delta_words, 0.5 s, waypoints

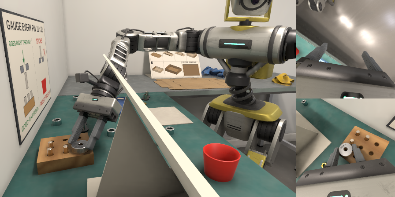R -153 247 459, -28 71 -65, -92 0 39, 42. L 505 136 316, 0 100 0, 71 0 -70, 110. Base. Camera 1096, 1 28 96, 100 -3 0

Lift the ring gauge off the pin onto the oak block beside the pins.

R right 0 open 10 L right 0 B500500500
